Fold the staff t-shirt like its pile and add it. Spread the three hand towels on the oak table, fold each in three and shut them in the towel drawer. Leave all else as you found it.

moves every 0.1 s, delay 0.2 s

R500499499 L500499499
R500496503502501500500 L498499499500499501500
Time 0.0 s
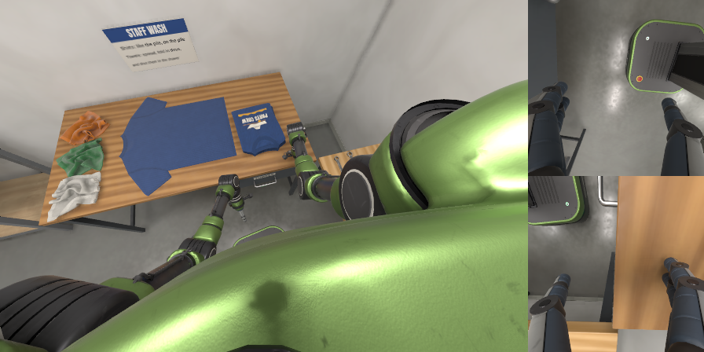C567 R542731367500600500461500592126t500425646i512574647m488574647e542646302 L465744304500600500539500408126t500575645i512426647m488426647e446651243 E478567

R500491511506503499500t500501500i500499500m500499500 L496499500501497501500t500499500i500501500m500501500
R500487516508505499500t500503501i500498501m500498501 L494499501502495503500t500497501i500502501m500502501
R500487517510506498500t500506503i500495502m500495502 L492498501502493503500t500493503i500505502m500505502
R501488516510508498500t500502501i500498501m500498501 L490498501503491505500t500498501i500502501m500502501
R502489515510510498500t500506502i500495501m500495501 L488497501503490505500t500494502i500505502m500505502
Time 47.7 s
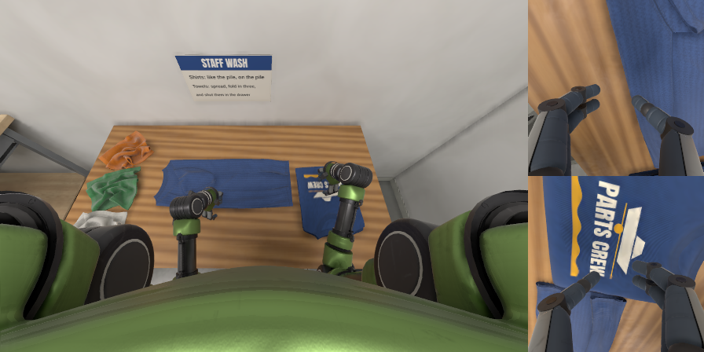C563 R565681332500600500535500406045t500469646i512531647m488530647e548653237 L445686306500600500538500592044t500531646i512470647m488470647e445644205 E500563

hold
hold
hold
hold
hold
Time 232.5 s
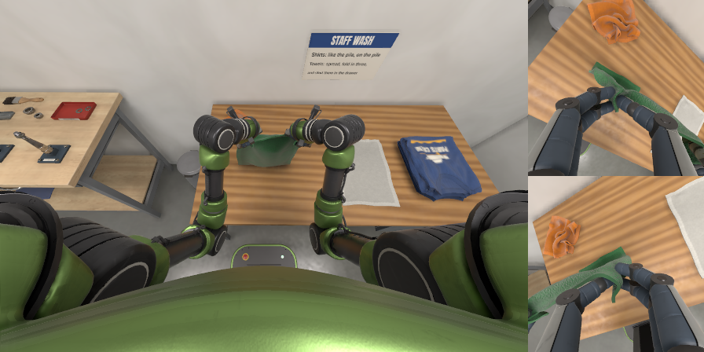C563 R528625354500587549594517470000t500494642i512507645m488507644e551651271 L484625353499589546586477546000t500508642i512491645m488492645e452650270 E500563

R495475528510499499500 L496476528512502501500
R494476529509499500500 L496477529511502501500
R493478530508500500500 L494478530509501501500
R493478532508500500500 L493478532508501501500
R493479534508500500500 L492479533508501501500
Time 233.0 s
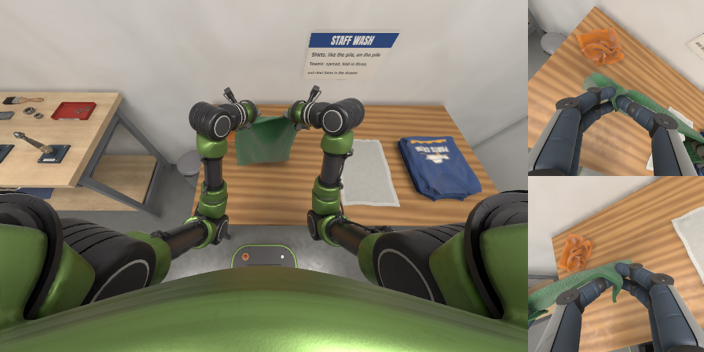C563 R526615366499580560594520474000t500494642i512507645m488507644e549647281 L482615365499580560588472538000t500508642i512491645m488492645e454647278 E500563

R492481535508500500500 L492480534508501501500
R492484535508500500500 L492483535508501501500
R492487535508500500500 L492487536508501501500
R493491535507500500500 L492491536507501501500
R494495536506500500500 L493495536506501501500
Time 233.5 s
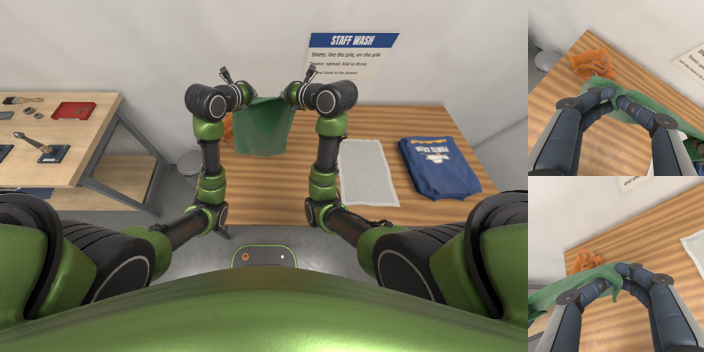C563 R523608381499573568594523476000t500494642i512507645m488507644e547643290 L479607380499573568589470534000t500508642i512491645m488492644e454643287 E500563

R495497536506500500500 L494498536505502501500
R495499536505500500500 L495499536505502501500
R496499534504500500500 L495499534504501501500
R496499531504500500500 L496499531504501501500
R497499527 L497499527503501501500
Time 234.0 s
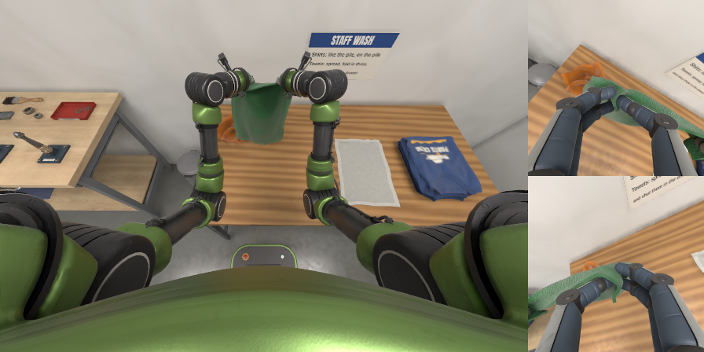C563 R520606396500568573594525478000t500494642i512507645m488507644e546639296 L476606396499568573590469530000t500508642i512491644m488492644e452640294 E500563

R497499523503500500500 L497499523503501501500
R498499518 L497499519
R499499514502500501500 L498499514502500500500
R499499508 L499499508
R500499503 L500499503501500500500
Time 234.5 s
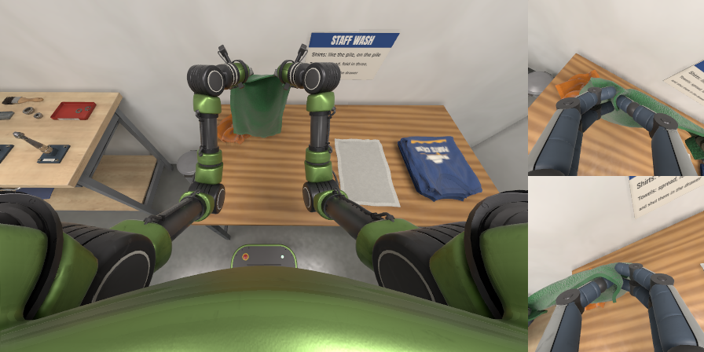C563 R519606407500565576594525479000t500494642i512507645m488507644e545636301 L475606406499565576591469528000t500508642i512491644m488492644e451636299 E500563

R500499500501500500500
hold
hold
hold
B500499500
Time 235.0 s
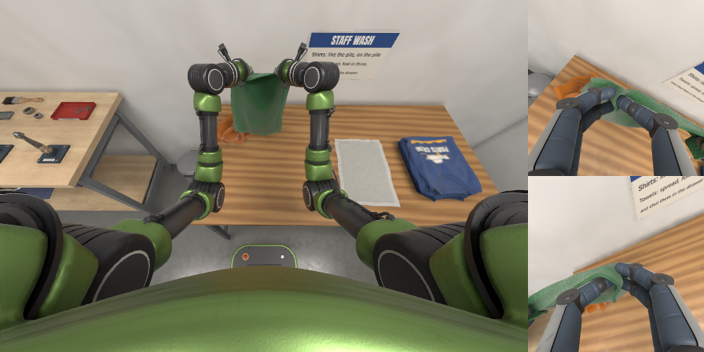C563 R518606409499564577594526479000t500494642i512507645m488507644e545635302 L475606408499565576591469527000t500508642i512491644m488492644e451636300 E500563

B502494500
B507484500
B512472500
B517460500
B521451500
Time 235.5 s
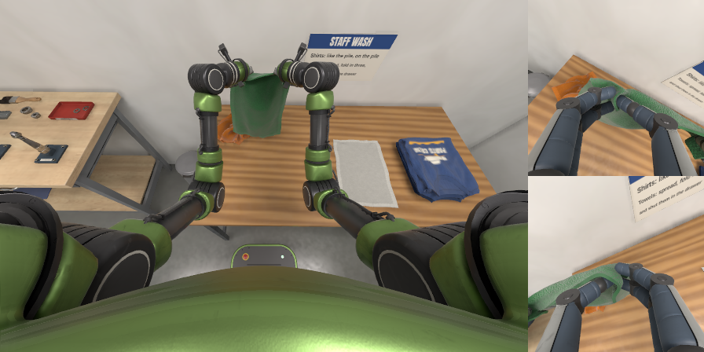C563 R519605409500564577594526479000t500494642i512507645m488507644e546635302 L475606409499564577591468527000t500508642i512491644m488492644e452636300 E500563

B523445500
B524443500
B524443500
B524446500
B521451500
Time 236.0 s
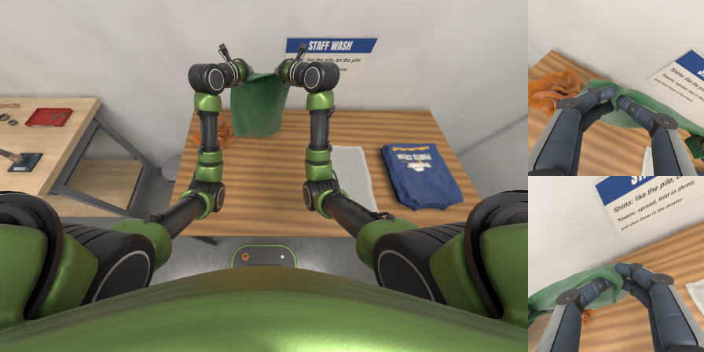C563 R518606409499564576594526479000t500494642i512507645m488507644e541635300 L475606408499565576591469527000t500508642i512491644m488492644e447636298 E500563

B517459500
B513469500
B508481500
hold
hold
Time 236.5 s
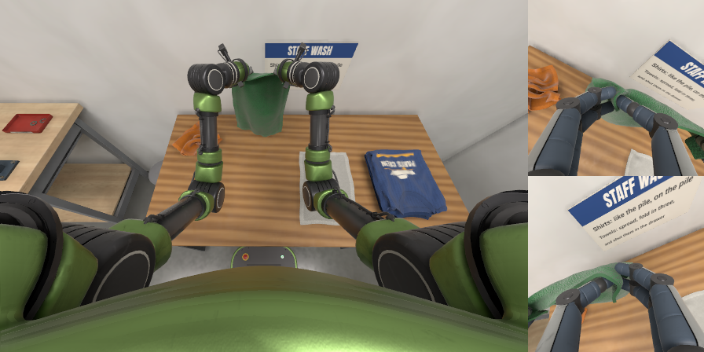C563 R518606408499564576594527479000t500494642i512507645m488507644e542635300 L474606408499565576591469528000t500508642i512491644m488492644e448636298 E500563

hold
hold
hold
hold
hold
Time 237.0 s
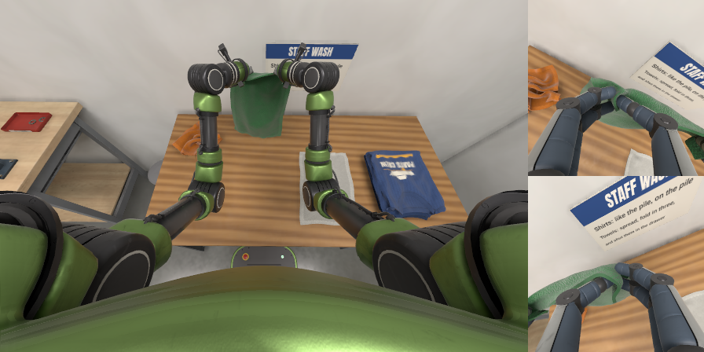C563 R519606409499564577594526479000t500494642i512507645m488507644e546635302 L475606408499564576591469527000t500508642i512491644m488492644e452636300 E500563

hold
hold
hold
hold
hold
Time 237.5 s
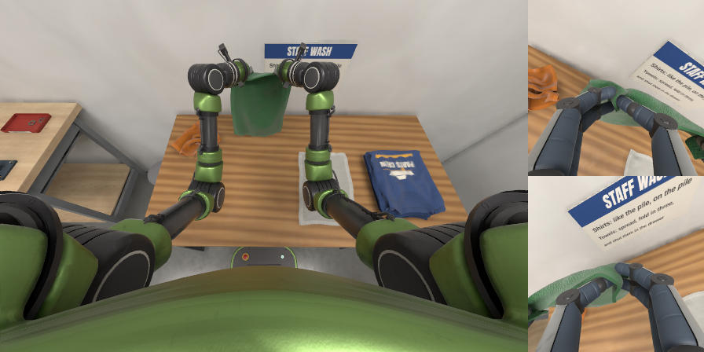C563 R518606409499564577594526479000t500494642i512507645m488507644e545635302 L475606408499565576591469527000t500508642i512491644m488492644e451636300 E500563

hold
hold
hold
hold
hold
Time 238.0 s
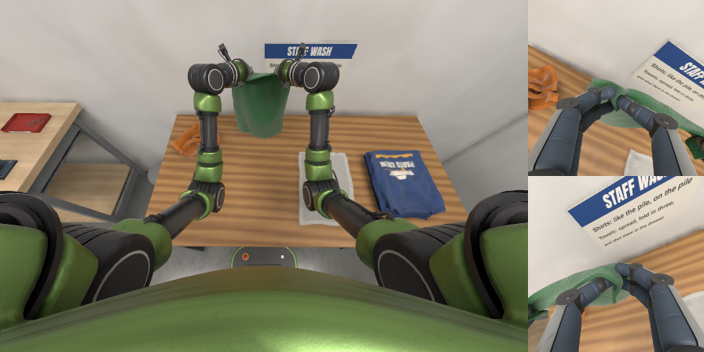C563 R518606409499564577594526479000t500494642i512507645m488507644e545635302 L475606408499565576591469527000t500508642i512491644m488492644e451636299 E500563

hold
hold
hold
hold
hold
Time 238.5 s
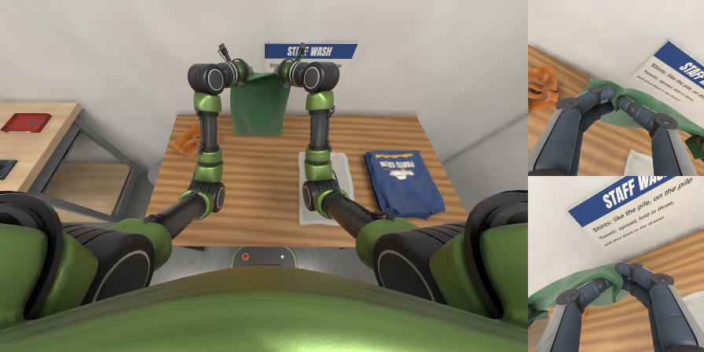C563 R518606409499564577594526479000t500494642i512507645m488507644e545635302 L475606408499565576591469527000t500508642i512491644m488492644e451636300 E500563

hold
hold
hold
hold
hold
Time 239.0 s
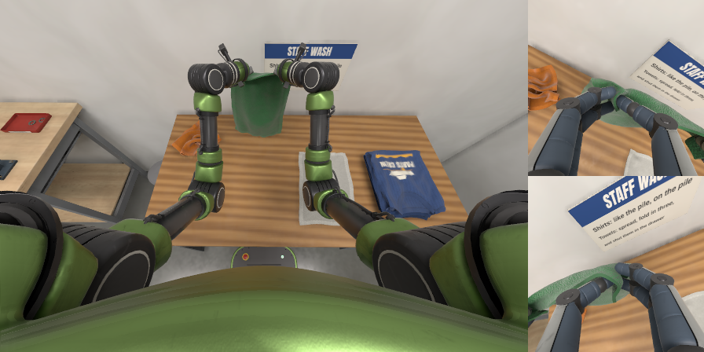C563 R518606409499564577594526479000t500494642i512507645m488507644e545635302 L475606408499565576591469527000t500508642i512491644m488492644e451636300 E500563

hold
hold
hold
hold
hold
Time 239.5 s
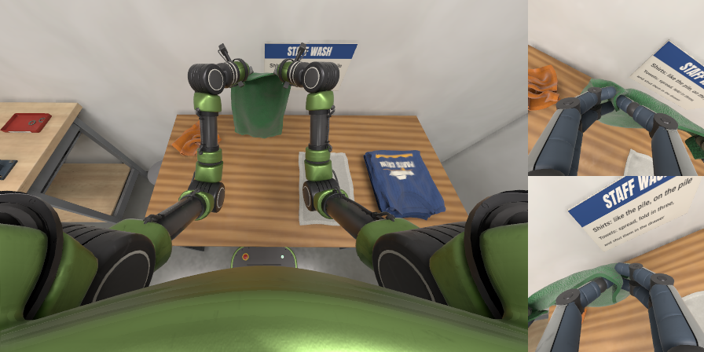C563 R518606409499564577594526479000t500494642i512507645m488507644e545635302 L475606408499565576591469527000t500508642i512491644m488492644e451636300 E500563

hold
hold
hold
hold
hold
